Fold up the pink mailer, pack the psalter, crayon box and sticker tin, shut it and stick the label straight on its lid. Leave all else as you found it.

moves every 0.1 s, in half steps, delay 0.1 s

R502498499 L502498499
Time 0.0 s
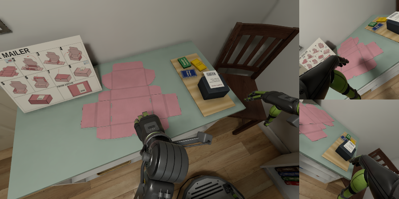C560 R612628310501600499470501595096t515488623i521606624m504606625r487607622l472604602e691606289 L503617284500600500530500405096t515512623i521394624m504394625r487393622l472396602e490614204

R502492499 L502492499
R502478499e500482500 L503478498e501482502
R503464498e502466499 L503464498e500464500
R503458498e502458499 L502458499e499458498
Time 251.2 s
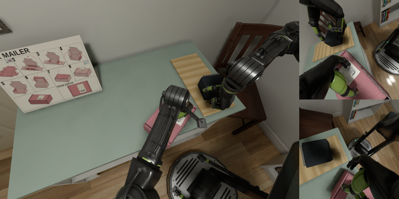C560 R567626327459580545564560452051t514514624i524580625m506580625r490540566l478539559e627576356 L532644308480596483426474438073t515497625i523410626m506409625r490460566l479461560e494600235

L476518502
L460516514
L450516525i498500500m500499501
L451516526
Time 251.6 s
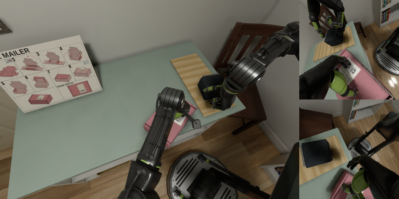C560 R567626326459579545564560452051t514514624i524580625m506580625r490540566l478539559e627576356 L528644311482597485425476438073t515497625i526408625m506410625r490460566l479461560e495599236

L452516525i497501500
L451516524i497501501
L451516524i496501501
L456516523m499496502
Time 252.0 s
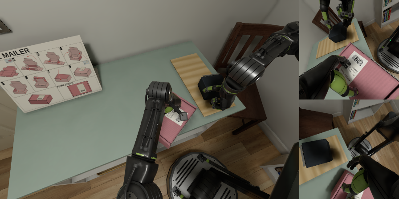C560 R567626326459580545564560452051t514514624i524580625m506580625r490540566l478539559e627576356 L519644317482597485425477438072t515497625i525409625m507411625r490460566l479461560e496597239

L472506519m499496501
L490492510
L501468497i498500500
L505448485i501500500m499497501
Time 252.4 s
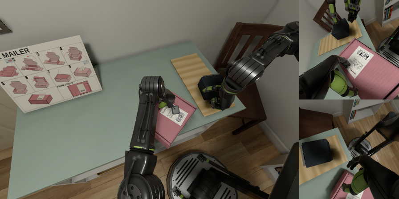C560 R566626327459580545564560452051t514514624i524580625m506580625r490540566l478539559e627576356 L515643320481597484426475438073t515497625i522410626m506408626r490460566l479461560e496594242

L505458485m500501500
L504482491i502500500
hold
Lm500501499
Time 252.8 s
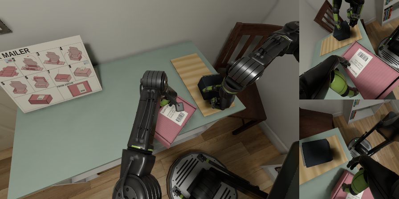C560 R567626326459580545564560452051t514514624i524580625m506580625r490540566l478539559e627576356 L516636319480597483426474438073t515497625i523410626m506408626r490460566l479461560e495592241

hold
hold
R506492499t501495500i500505500m500504500 L489462460503492498500t500503500i500496500m500497500
R513486502t501494500m500505500 L475430422508484493500t500506500i500493499m500494500e449482421
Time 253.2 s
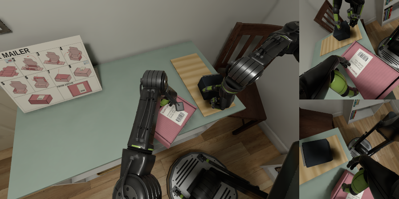C560 R567626327459580545564560452051t514514624i524580625m506581625r490540566l478539559e628575356 L516636318480597483427474437073t515497625i523410626m506409625r490460566l479461560e492592238

R513484502t500491500i500508500m500508500 L460436399509482492500e447488392
R513484502t500495500i500504500m500504500 L451458388509480492500t500506500i500494500m500494500e458500376
R512484505t500492500i500508500m500508500 L446474383508480493500t500504500m500496500e469500368
R513486506t500495500i500505500m500505500 L445476382507482492500t500505500i500496500m500494500e481492363
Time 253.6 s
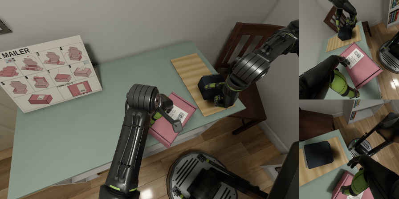C560 R570623328459580545564560452067t515506624i524588625m506588625r490540566l478539559e631574357 L506623296487598488435483426088t515505625i523401625m506402625r490460566l479461560e483590212

R513486506t500491500i500509500m500509500 L446476383507482492500t500504499i500497499e492486359
R515486505t500495500i500505500m500505500 L449478384507480492500t501505499i500495499m500494500e504478364
R515486505t500491500i500506500m500509500 L450478383507480492500e515466359
R515484505t500495500i500505500m500506500 L455478392508482493500
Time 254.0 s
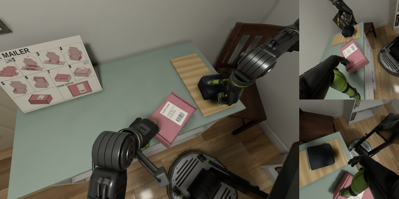C560 R572620329459580545564560452084t515497624i524596626m506596625r490540566l478539559e635572357 L495619271494600493446491416096t515510624i524395625m506396625r490460566l479461560e483585180

R515484505t500492499i500506500m500509500 L473486434504490495500i500499500
R513486506i500506499 L492496479
R508494507i500504499
R505498504
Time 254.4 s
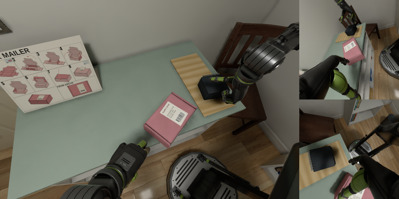C560 R575617330459579545564560452096t515489623i524604625m506606625r490540566l478539559e638571357 L489616259497600496452495413096t516512623i524395625m506394625r490460566l479461560e486582170

hold
hold
hold
hold
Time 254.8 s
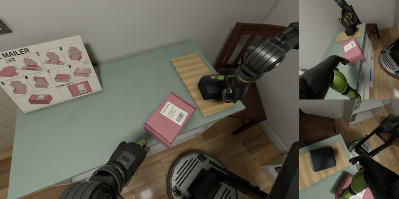C560 R575617331459580545564560452096t515488623i524605624m506606625r490540566l478539559e638571357 L489616260497600496451495413096t516512623i524395625m506394625r490460566l479461560e486581170

hold
R503500501
hold
hold
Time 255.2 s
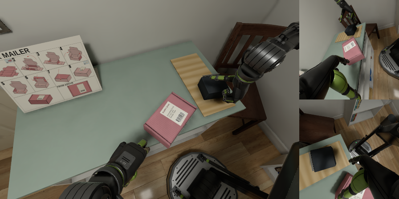C560 R575617331459580545564560452096t515488623i524606624m506606625r490540566l478539559e638571357 L489616260497600496451495413096t516512623i524395625m506394625r490460566l479461560e486582170

hold
hold
hold
hold
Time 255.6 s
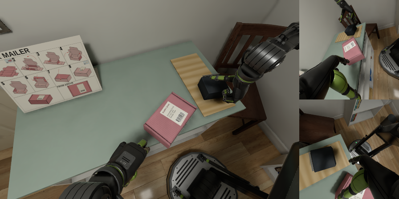C560 R575617331459580545564560452096t515488623i524606624m506606625r490540566l478539559e638571357 L489616260497600496451495413096t516512623i524395625m506394625r490460566l479461560e486582170

hold
hold
hold
hold
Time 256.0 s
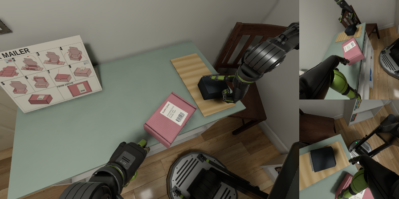C560 R575617331459580545564560452096t515488623i524606624m506606625r490540566l478539559e638571357 L489616260497600496451495413096t516512623i524395625m506394625r490460566l479461560e486582170

done
